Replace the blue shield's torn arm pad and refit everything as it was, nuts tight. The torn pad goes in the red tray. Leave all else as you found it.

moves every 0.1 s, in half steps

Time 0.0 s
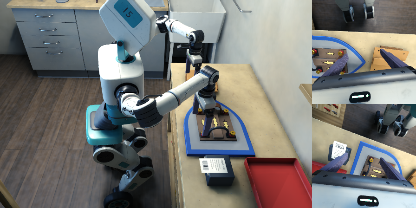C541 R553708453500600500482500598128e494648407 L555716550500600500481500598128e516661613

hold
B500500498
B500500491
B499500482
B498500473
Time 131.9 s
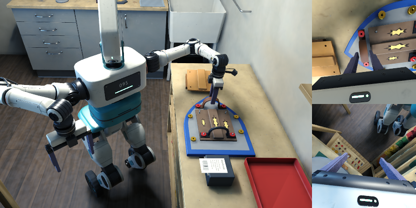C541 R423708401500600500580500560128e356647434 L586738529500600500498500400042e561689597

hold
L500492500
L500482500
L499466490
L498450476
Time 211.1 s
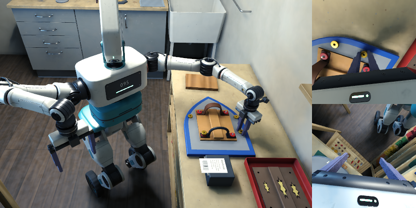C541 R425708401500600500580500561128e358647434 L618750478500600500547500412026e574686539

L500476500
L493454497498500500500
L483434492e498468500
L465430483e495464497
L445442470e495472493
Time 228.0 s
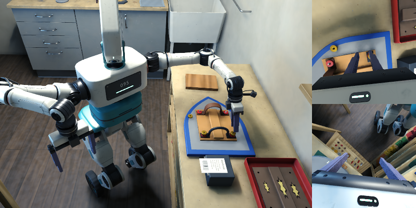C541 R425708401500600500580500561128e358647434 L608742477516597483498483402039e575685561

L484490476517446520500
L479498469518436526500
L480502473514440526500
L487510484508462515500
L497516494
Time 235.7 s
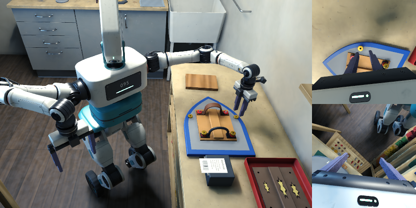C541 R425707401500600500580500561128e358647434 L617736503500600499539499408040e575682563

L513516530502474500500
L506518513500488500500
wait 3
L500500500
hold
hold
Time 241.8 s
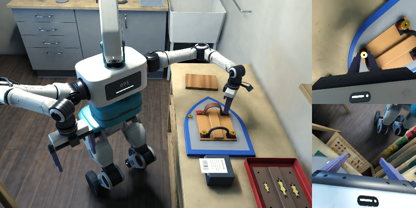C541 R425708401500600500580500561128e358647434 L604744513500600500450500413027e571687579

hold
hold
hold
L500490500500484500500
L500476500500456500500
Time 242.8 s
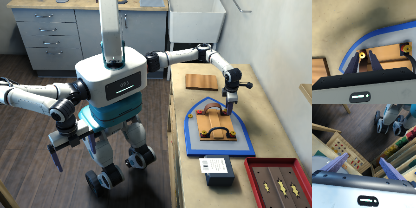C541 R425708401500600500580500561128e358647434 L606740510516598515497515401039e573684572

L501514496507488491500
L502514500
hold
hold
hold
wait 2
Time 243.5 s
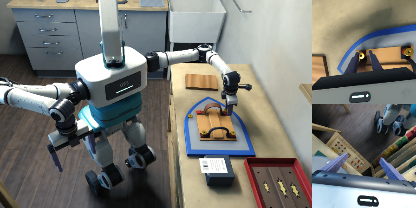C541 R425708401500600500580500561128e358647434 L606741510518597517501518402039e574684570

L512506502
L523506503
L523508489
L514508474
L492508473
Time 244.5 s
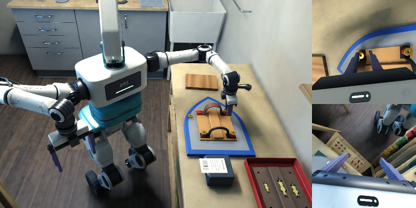C541 R425708401500600500580500560128e358647434 L607741510518597517500517402039e574684570

L529508494
L514508474
L492508471
L473508484
L471508508
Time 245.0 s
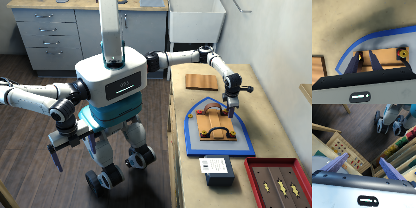C541 R425708401500600500580500561128e358647434 L606741506518597518501518402039e574684566

L484508529
L510508529
L529508518
L529508492
L516508471
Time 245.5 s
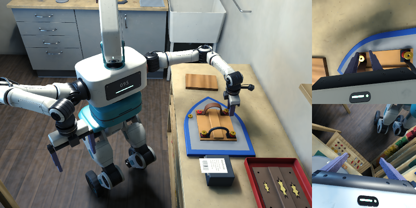C541 R425707401500600500580500561128e358647434 L609742508517597518501518402039e574684568

L492508471
L472508486
L471508510
L484508529
L510508529
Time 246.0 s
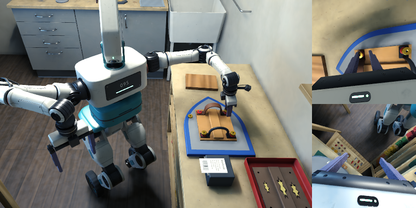C541 R425708401500600500580500560128e358647434 L605742509518597517500517401039e574685569

L529508516
L529508492
L516508473e504494473
L492506473e503492479
L471506484
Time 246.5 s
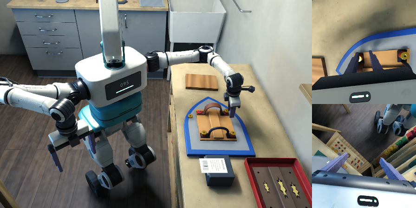C541 R425708401500600500580500561128e358647434 L608742506518597518501518402039e574684566

L471506508
L486508528
L510508529
L529508518
L529508494
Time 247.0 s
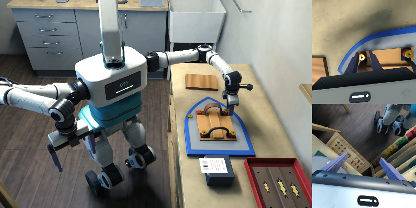C541 R425708401500600500580500561128e358647434 L609742510517597517501517402039e574684570

L516508471
L492506471
L471506484
L471506510
L484506529
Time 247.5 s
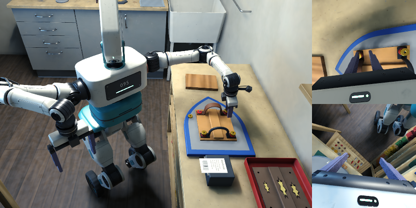C541 R425708401500600500580500560128e358647434 L606742507518597517500517402039e574684567

L508508529
L529508516
L529508492
L516508471
L492506471
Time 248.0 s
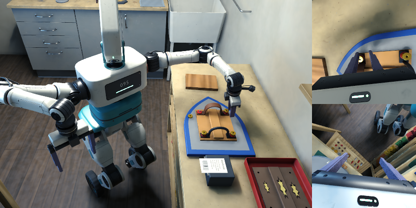C541 R425707401500600500580500561128e358647434 L610742508517597518501518402039e574684567

L471506484
L471506506
L484506527
L510506529
L529508516
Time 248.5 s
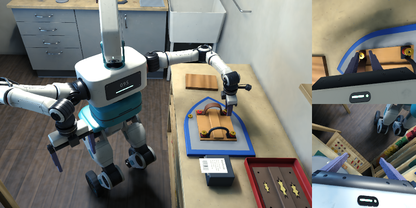C541 R425708401500600500580500560128e358647434 L607742510518597517500517401039e574685570

L529506490
L516506471e504490471
L492506471
L471506482
L471506506
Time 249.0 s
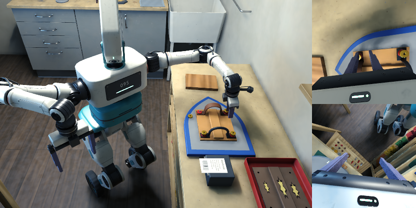C541 R425708401500600500580500561128e358647434 L606742506518597518500518402039e574683566

L484506527
L498506525
L508506513
L509506505
hold
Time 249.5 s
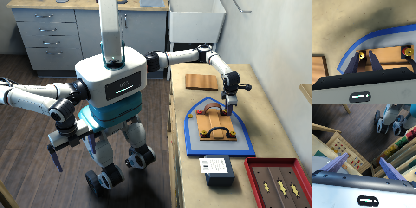C541 R425708401500600500580500561128e358647434 L606742510517597517501517402039e574684570

hold
hold
L512506502
L522506501
L522506487
L514506472
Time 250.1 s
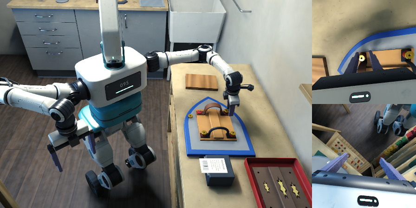C541 R425707401500600500580500561128e358647434 L609742509517597518501518402039e574684568

L492506471
L471506484
L471506508
L486506528
L510506529
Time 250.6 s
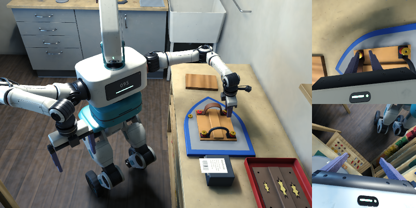C541 R425708401500600500580500560128e358647434 L605742508518597517500517401038e574684569

L529506516
L529506490
L516506471
L492506471
L471506484
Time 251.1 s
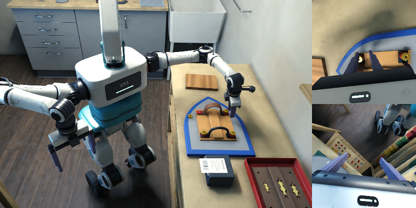C541 R425708401500600500580500561128e358647434 L609742507517597518501518402039e574684566

L471506506
L484506527
L508506527
L529506516
L529506492
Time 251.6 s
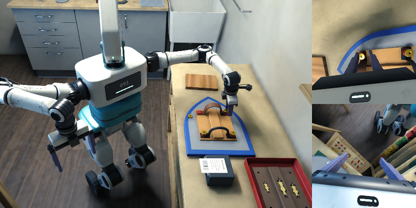C541 R425708401500600500580500560128e358647434 L608742510518597517500517401039e574685570

L516506471
L491506469
L471506482
L471506508
L484506527
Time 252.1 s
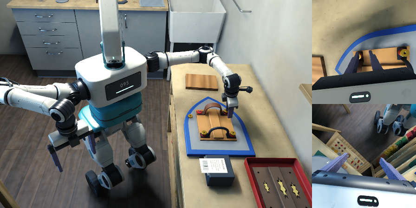C541 R425708401500600500580500561128e358647434 L606742507518597517500518402039e574685567

L508506527e496498525
L528506514e499492504
L529506492e503496481
L514506472
L490504471
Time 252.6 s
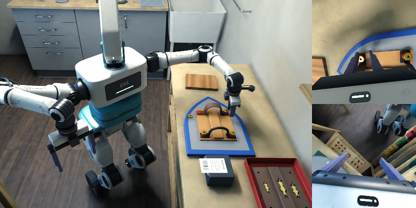C541 R425708401500600500580500561128e358647434 L610742508517597518501518402040e574684567

L471504482
L471504506
L484504527
L510506527
L528506514
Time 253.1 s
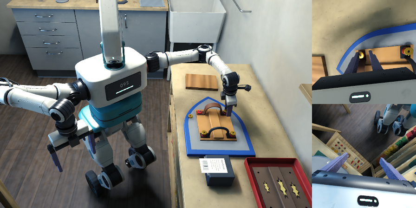C541 R425707401500600500580500560128e358647434 L606742510518597517500517401039e574684570

L529506490
L516504469
L491504469
L473504482
L475504496
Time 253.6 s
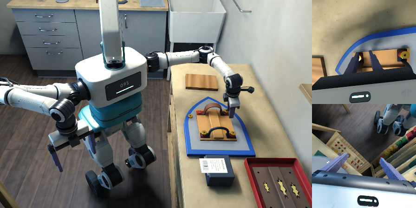C541 R425708401500600500580500561128e358647434 L607742506518597518501518402039e574684566

L489502506
L495496507
L497488507498496502500
L498484512489472508500
L495490521478448515500
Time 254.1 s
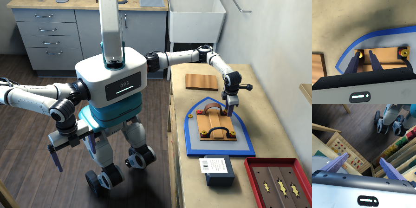C541 R425708401500600500580500561128e358647434 L606740508514598515509514401039e574684569

L496498525472436518500
L498502525474438514500
L498510514483462509500
L499516504
L500520498
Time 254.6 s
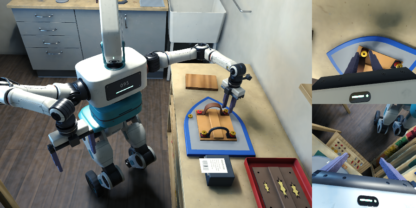C541 R425707401500600500580500560128e358647434 L605742513500600499548500412039e571687579

L500518500
L500510500
L500504500
hold
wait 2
L500498500500500500461
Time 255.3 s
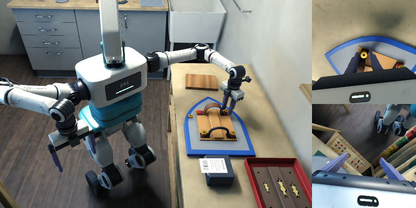C541 R425708401500600500580500561128e358647434 L605745513500600500547500412039e571687579

L498498498
L498500498
L500500500500506500500
L500500500500538500500e498494502
L500500498500572500500
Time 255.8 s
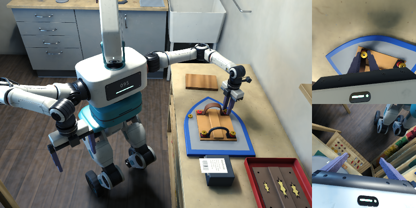C541 R425707401500600500580500561128e358647434 L605744513500600500537500407027e571687579

L500500498500588500500
L500500500500590500500
L500500500500590498500
L500502500500586500500
L500502500500554500500
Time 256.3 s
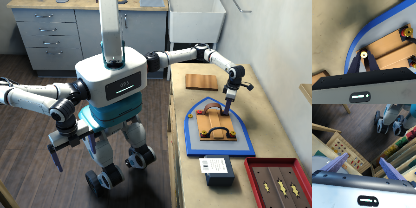C541 R425708401500600500580500561128e358647434 L604744513500600500457500410027e571687579

hold
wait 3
L500500500500500500510
hold
hold
hold
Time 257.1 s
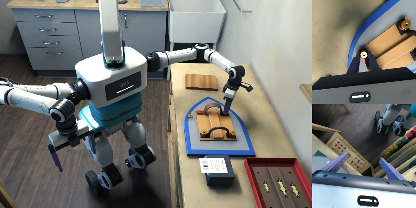C541 R425708401500600500580500561128e358647434 L604744513500600500450500413036e571687579

hold
hold
L500500500500480500500
L500500500500446500500
L500500500500422500500
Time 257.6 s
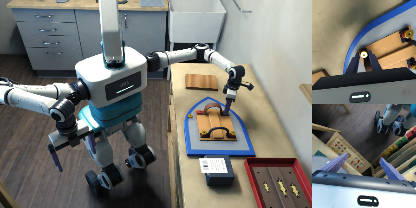C541 R425708401500600500580500561128e358647434 L604744513500600500475500403036e571687579

L500500500500414500500e500494498
L500500500500412500500
L500500498498412500500
L500502500500432500500
L500500502500468500500
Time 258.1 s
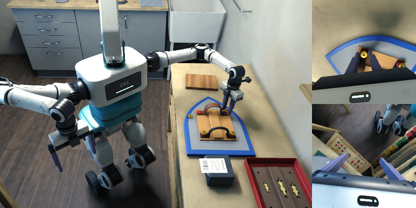C541 R425708401500600500580500561128e358647434 L604745513500600500545500411036e571687579

L500500500
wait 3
L500500500500500500464
hold
hold
L500500500500506502500
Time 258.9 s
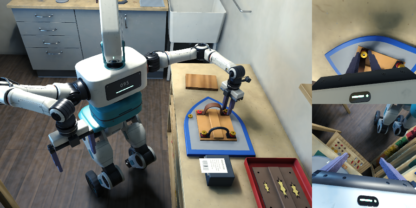C541 R425708401500600500580500561128e358647434 L604745513500600500546500411027e571687580

L500500500500532502500
L500500500500562500500
L500500500500576498500
L500500500500578500500
L500500500500578500500
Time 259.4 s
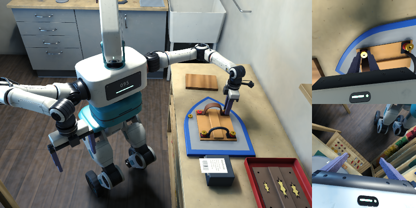C541 R425708401500600500580500561128e358647434 L605745513500600500489500401027e571687579

L500500500500572500500e500494498
L500500500500546500500
hold
L500500500500504500500
hold
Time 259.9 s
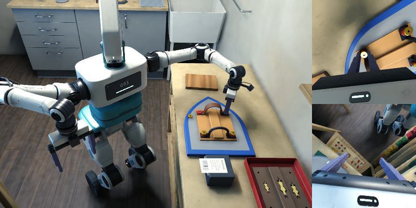C541 R425708401500600500580500561128e358647434 L605745513500600500462500408027e571687579

hold
hold
hold
L500500500500500500512
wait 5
L500492500
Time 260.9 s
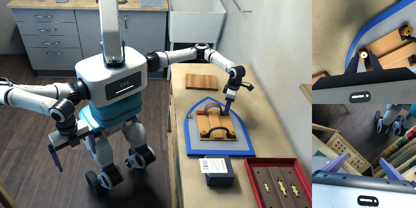C541 R425708401500600500580500561128e358647434 L605744513500600500462500408039e571687579

L500478500
L498456498
L494430499500498500500
L473430498500486500500
L436450493500468500500
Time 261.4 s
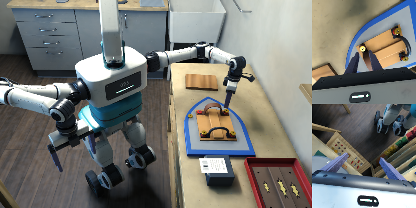C541 R425708401500600500580500561128e358647434 L600730512500600500469500405039e571684578

L410474491500456500500
L400492490502452500500
L398500491500450502500
L395500489500448502500
L393500489500448502500e500488498
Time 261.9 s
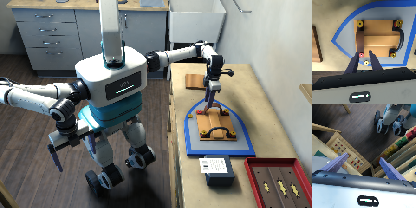C541 R425708401500600500580500561128e358647434 L572728509501600500516500401039e571684581

L393502489500448502500
L407516489500454502500
L430540492501466504500
L457552496499480504500
L482544499498492502500
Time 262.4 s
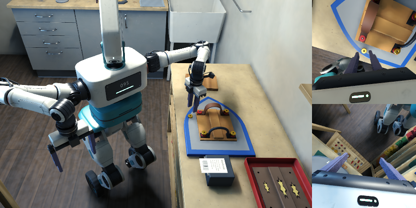C541 R425708401500600500580500561128e358647434 L553736507500600500546500411039e571683579

L494528499
hold
L500502500
hold
hold
hold
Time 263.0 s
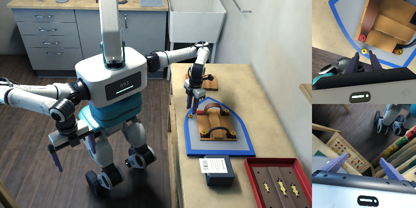C541 R425708401500600500580500561128e358647434 L553738507500600500546500411039e571684579

L500512500
L500526498
L500538498500498500500
L498544500
L498540500
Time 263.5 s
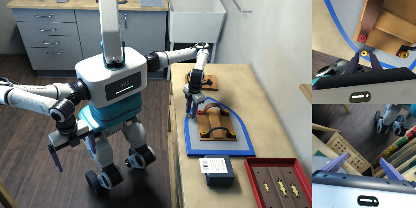C541 R425708401500600500580500561128e358647434 L553747507500600500547500412039e571686580

L500528500
L500514500
L500504500
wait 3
L500500500500500500461
hold
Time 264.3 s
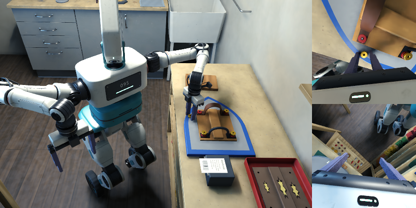C541 R425708401500600500580500561128e358647434 L553750507500600500547500412035e571687580

hold
hold
hold
hold
L500492500
L500476500
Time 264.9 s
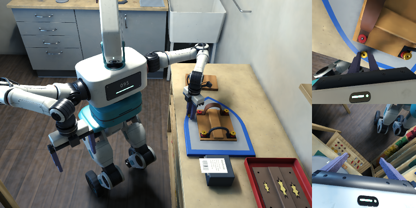C541 R425708401500600500580500561128e358647434 L553749507500600500547500412026e571687580

L506456501
L517434506
L535430517
L556442526
L561460527
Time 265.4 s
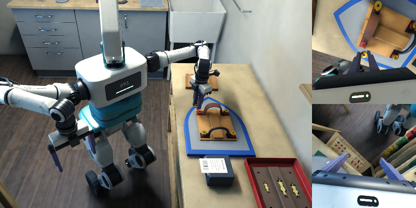C541 R425708401500600500580500561128e358647434 L562733511499600500547500412026e570685583

L546474522
L524486513502502498500
L509494505
hold
hold
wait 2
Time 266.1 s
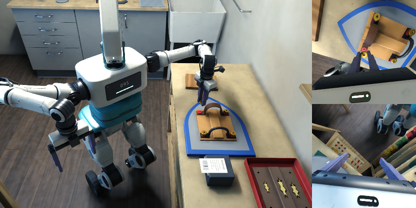C541 R425708401500600500580500561128e358647434 L567730514500600500546500411026e569685585

L500510498
L500522498
L500538500500498500500
L502548500
L502544500
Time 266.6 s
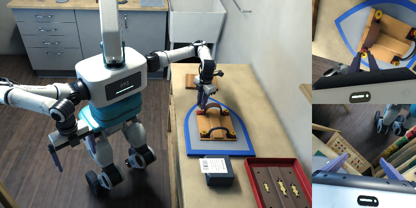C541 R425708401500600500580500561128e358647434 L567738513500600500547500412026e568686586

L500532500498500500500
L498524500
L500518500500506500500
L500510500500538500500
L502502500500570500500e498496500
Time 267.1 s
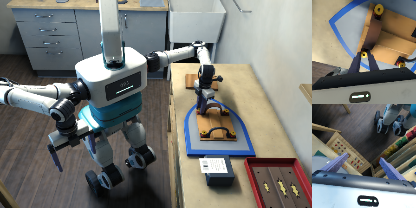C541 R425707401500600500580500561128e358647434 L567744513500600500536500407026e568688588

L502502500500586500500
L502502500500588500500
L502502498500588500500
L502502498500582500500
L502502498500552500500
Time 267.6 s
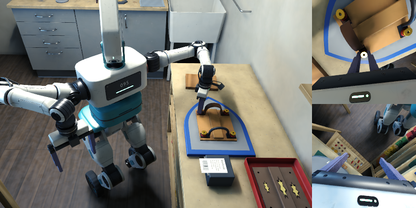C541 R425708401500600500580500561128e358647434 L567744513500600500457500410026e568687587

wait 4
L500500500500500500500
hold
hold
hold
L500500500500500500513
hold
hold
hold
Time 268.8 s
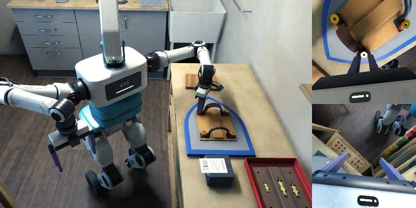C541 R425708401500600500580500561128e358647434 L567744513500600500450500413032e568688588

hold
hold
L500496500500488500500
L502482498500462500500
L499474496504448501500
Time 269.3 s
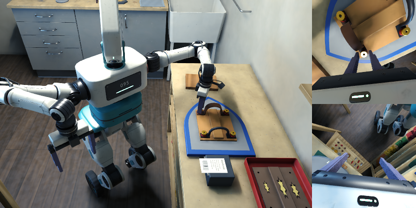C541 R425707401500600500580500561128e358647434 L567741513500600501467500406039e568687587

L495484493515454508500
L492496489522462515500
L490502485525468521500
L490506487523474517500
L495512495511486508500
